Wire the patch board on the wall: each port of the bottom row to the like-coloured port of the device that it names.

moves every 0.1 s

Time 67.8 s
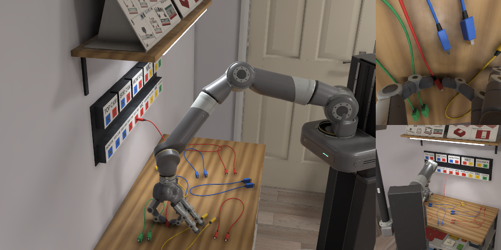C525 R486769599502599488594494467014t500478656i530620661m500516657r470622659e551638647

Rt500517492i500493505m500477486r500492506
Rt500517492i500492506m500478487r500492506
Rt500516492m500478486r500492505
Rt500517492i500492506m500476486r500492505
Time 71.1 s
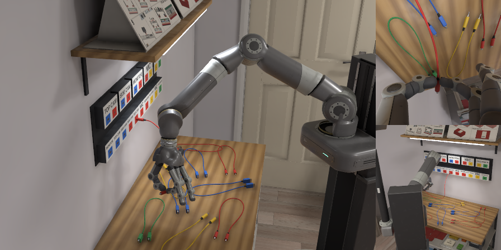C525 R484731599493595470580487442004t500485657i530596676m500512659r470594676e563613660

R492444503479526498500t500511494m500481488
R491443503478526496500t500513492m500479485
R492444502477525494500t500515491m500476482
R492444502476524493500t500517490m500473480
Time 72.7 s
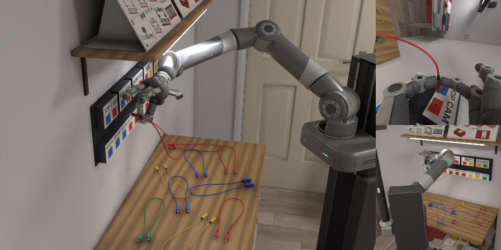C525 R462659603463540416492409460003t500486657i530594676m500513660r470594677e579611690

R496500501t500510495i500493503m500481488r500493502
R499500500t500508496i500497501m500484490r500497501
R499500500i500501500r500501500
Ri500504499r500504499
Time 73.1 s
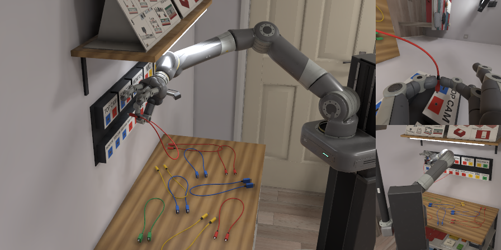C525 R460659603463540416492409460003t500485658i530590678m500512660r470590678e578611690

hold
Ri500502499r500502499
hold
hold
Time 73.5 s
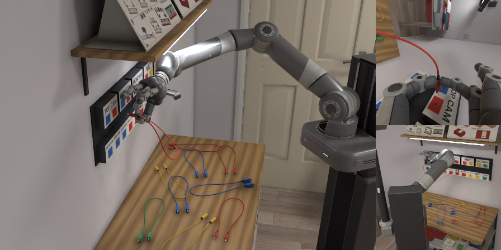C525 R460659603463540416492409460003t500485658i530593677m500512660r470593677e578611690

R498500500
R495500501
R489500502500501500500
R484500503499501500500
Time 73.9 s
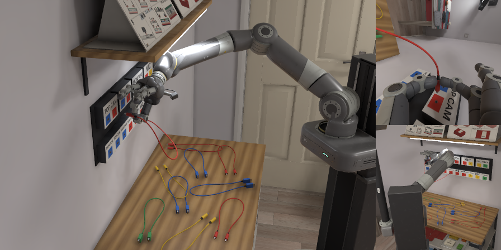C525 R457659604462540417492409460003t500485658i530594677m500512660r470594677e577612689

R483500504
R484500503
R487500503
R491500502
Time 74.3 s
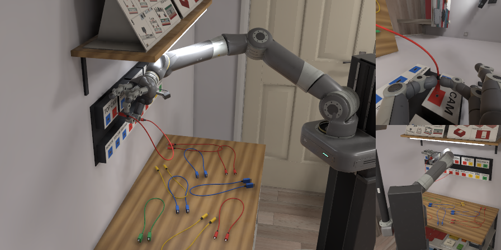C525 R450659605462540416492409460003t500485658i530594677m500512660r470594677e572617686

R492499502500501501500
R493499501
R495500502
R496499504t500509495i500501500m500483489r500501500
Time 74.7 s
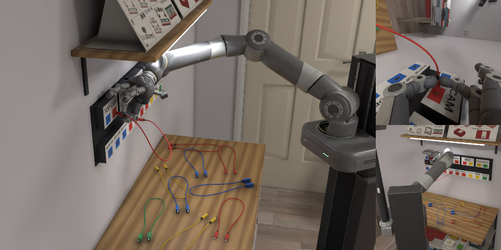C525 R448659606462539416493408460003t500485658i530594677m500512660r470594677e570618685

R497498507t500511493m500480486
R498497508t500513492m500478484
R498497507t500515491m500475482
R498498506t500517489m500473479
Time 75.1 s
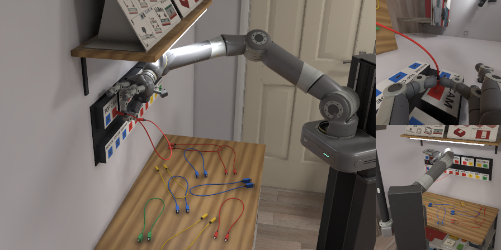C525 R448658607462539416492408461003t500485658i530595677m500512660r470595677e570618685

Rt500519487m500470476
hold
hold
R497499505
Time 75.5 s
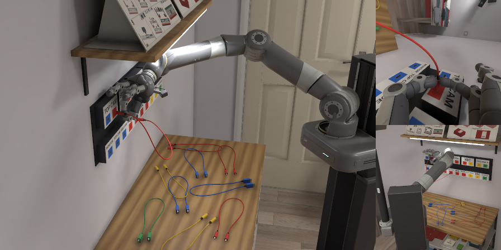C525 R448658607462539416493408461003t500485658i530595677m500512660r470595677e570618685

R496499505
R494499505
R493499505
R492499505
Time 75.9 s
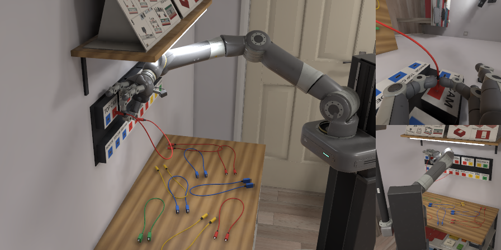C525 R448658607462539416492408461003t500485658i530595677m500512659r470595677e570619684

R492499506
Rt500519486m500472479
hold
hold
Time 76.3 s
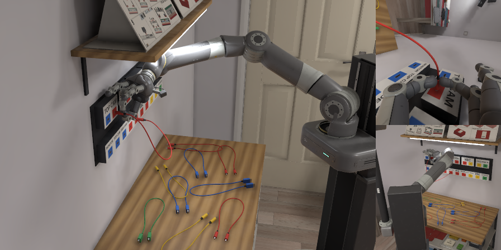C525 R447658607462539416492408461003t500485658i530595677m500512660r470595677e569619684

R493499506
R492499506
hold
R494499504
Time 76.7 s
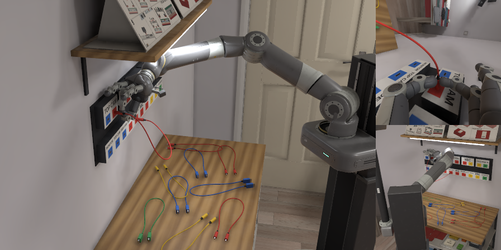C525 R447658608462539416492408461003t500485658i530595677m500512660r470595677e569620684

hold
hold
hold
R493499505
hold
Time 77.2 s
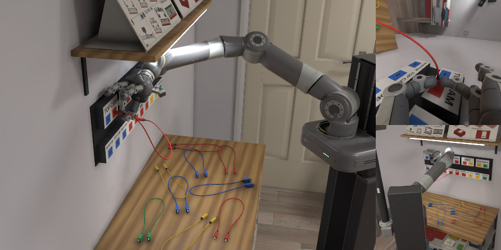C525 R447658608462539416492408461003t500485658i530595677m500512660r470595677e569620684

R492499505
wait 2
R497499502
R501499500
R502499500
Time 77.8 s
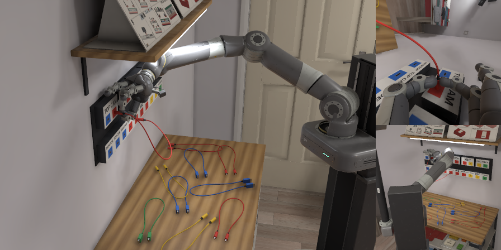C525 R447658608462539416492408461003t500485658i530595677m500512660r470595677e570619684

R502499500
hold
hold
Rt500510494m500484491
Rt500500501m500499500
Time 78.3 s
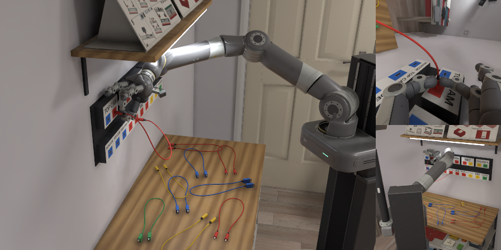C525 R447658608462539416493408460003t500485658i530595677m500512660r470595677e570619684

Rt500498500m500501500
Rt500497500m500503500
Rt500496499m500504499
Rt500492500i500509496m500508500r500508496
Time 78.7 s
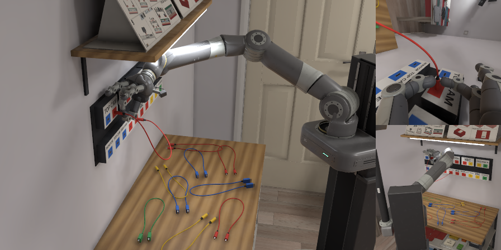C525 R447658608461539416493408460009t500482658i530595677m500515660r470595677e570618685

Rt500491499i500517491m500508500r500517491
Rt500494500i500517490r500521487
Ri500514491r500520486
Ri500511492r500514489
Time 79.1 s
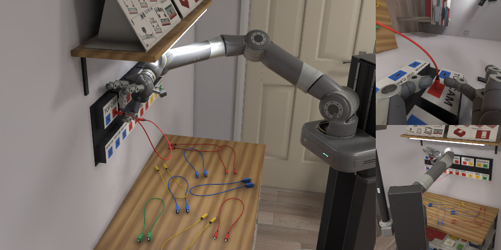C525 R447658608461539416493408460023t500475658i530614666m500522660r470617663e570618685

Ri500511491m500501500r500509492
Rr500505496
hold
Ri500505496r500502499
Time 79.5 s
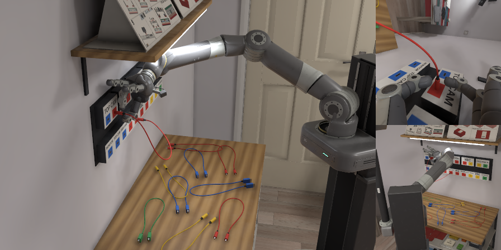C525 R447658608461539416493408460024t500475658i530619662m500522660r470625657e570618685

Ri500503497
Ri500505496
R500500501i500505496r500501499
R501499502
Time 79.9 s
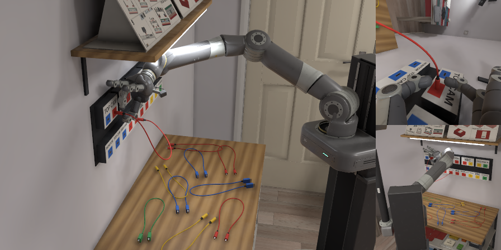C525 R447658608461539417493408460024t500475658i530622659m500522660r470623659e570618685

R502497506r500502498
R505494511
R510493513
R518493511
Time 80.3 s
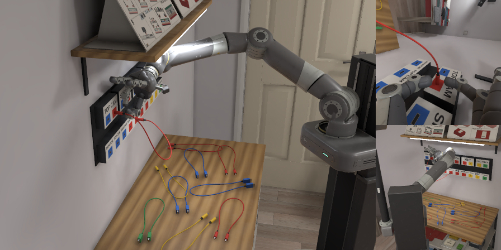C525 R450656613461539417492408461024t500475658i530625657m500522660r470623659e573617687

R528494508r500503497
R539495503
R547496498
R552498493500499499500
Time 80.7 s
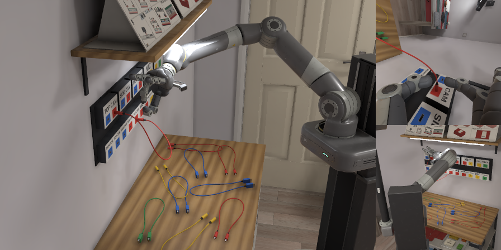C525 R468654613461539417493408461024t500475658i530625657m500522660r470622659e586608696

R556500490500499498500
R559502489500499497500
R560511489500500490500
R559525489501501479500
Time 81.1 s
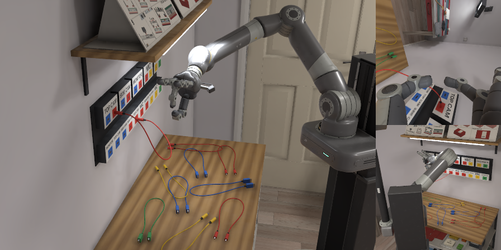C525 R494657609464543417482410461024t500475658i530625657m500522660r470622659e604597700

R557538491503502469500
R556548495505505462500
R555551500508508459500
R554551504511510458500
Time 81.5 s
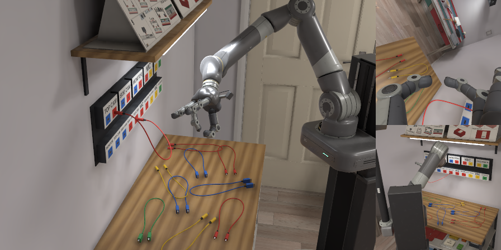C525 R519679607486564424434437459024t500475658i530625657m500523660r470622659e609584687

R552550509514512460500
R551549513517514462500
R549547517520515464500
R546545520523517466500
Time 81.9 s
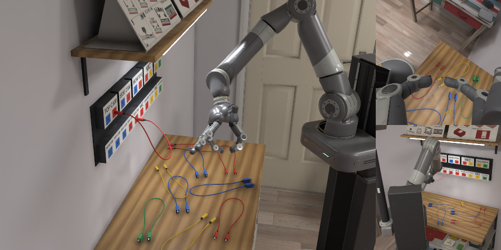C525 R542701614513581443405493470024t500475658i530625657m500523660r470622659e606578672

R542543524526519470500
R539542527529520473500
R535539530531520476500
R531538533533521480500
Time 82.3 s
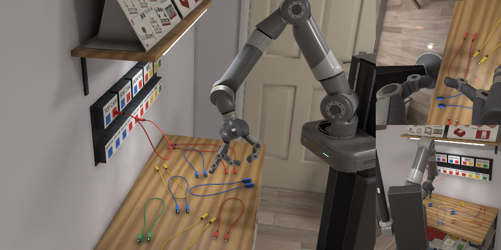C525 R560719627533590472407537507024t500475658i530625657m500523660r470622659e598579661

R527535536535521484500
R523533539536521488500
R517531540537521493500
R512529542539521497500
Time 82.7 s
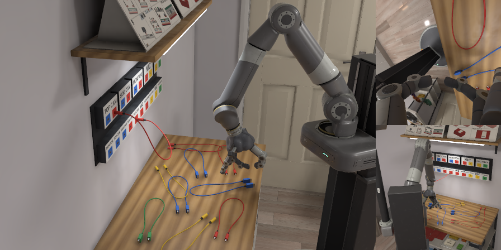C525 R570733645545589506425534556024t500475658i530625657m500523660r470622659e587584649

R507526542539520501500e472520463
R502525540537517504500
R498525536532514506500
R495525528525510507500
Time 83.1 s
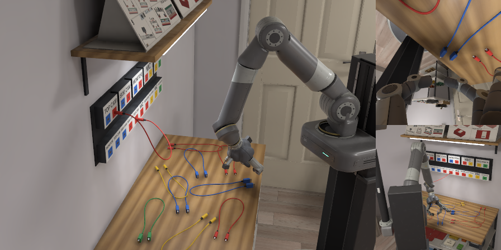C525 R572744662547581536443496582024t500475658i530625657m500523660r470622659e575594634

R495524519517506506500
R496524511510503504500
R497520505505501502500
R498512501
